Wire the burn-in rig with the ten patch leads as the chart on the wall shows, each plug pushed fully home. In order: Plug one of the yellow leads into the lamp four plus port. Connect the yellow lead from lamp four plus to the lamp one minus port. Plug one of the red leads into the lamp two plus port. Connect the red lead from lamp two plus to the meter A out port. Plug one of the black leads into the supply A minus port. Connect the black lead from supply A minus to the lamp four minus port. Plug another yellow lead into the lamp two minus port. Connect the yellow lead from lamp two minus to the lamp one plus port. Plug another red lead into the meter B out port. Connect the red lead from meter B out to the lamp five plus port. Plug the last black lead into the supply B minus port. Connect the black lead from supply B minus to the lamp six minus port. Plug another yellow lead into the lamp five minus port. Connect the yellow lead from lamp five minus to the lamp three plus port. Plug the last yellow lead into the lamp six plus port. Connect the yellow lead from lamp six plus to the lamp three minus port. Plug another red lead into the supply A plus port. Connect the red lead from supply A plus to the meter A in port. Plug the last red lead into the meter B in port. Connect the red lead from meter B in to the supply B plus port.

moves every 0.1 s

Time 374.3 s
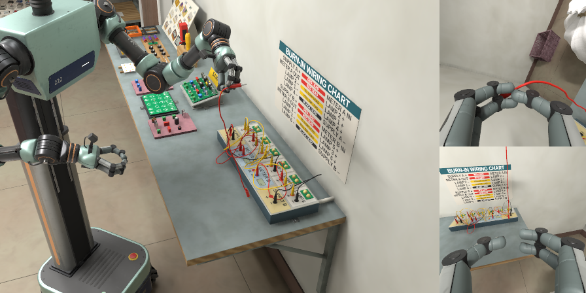C536 R431717531593532515516500401018t500481630i512517631m488517631e299710537 L512662544518537409457586527000t500506630i512494631m488501629e448693624

L506555511502494515500
L512550518503491522500
L517543525504489525500
L522540532504490525500
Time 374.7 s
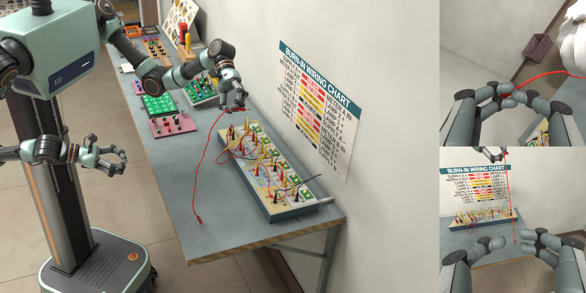C536 R430717530593532515516500401018t500481630i512517631m488517631e299710537 L517684551517546413432569524000t500506630i512494631m488501629e446699631

L523539535503490523500
L521537535503487521500
L517535532503483521500
L512534529503480520500
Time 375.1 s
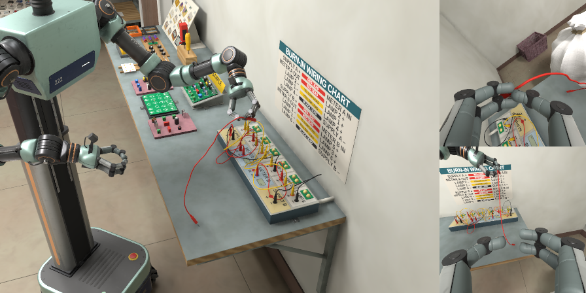C536 R431717531593532515516500401018t500481630i512517631m488517631e299710537 L526700565516555418410543511000t500506630i512494631m488501629e449699641

L509535527503478519500
L507536526502477517500
L507537526500476516500
L507539526498474515500
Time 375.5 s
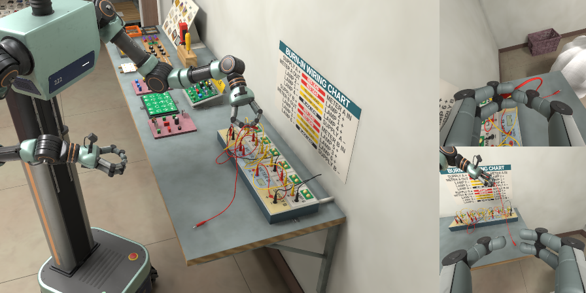C536 R430717531593532515516500401018t500481630i512517631m488517631e299710537 L530714575525562426403520485000t500506630i512494631m488501629e445704648

L507538525495474513500i500510495m500504497
L506540526492474512500m500504498
L505539525490474510500
L504538523487475509500
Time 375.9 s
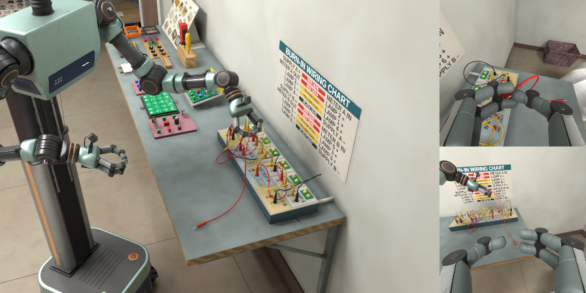C536 R431717531593532515516500401018t500481630i512517631m488517631e299710537 L534731585539562432413499450000t500506630i512494631m488501629e437710655

L504538522484476508500m500504497
L504537521482477507500t500492494
L504538520481478507500t500490493i500511494m500505497
L504537518480480507500t500489492i500512493m500506496
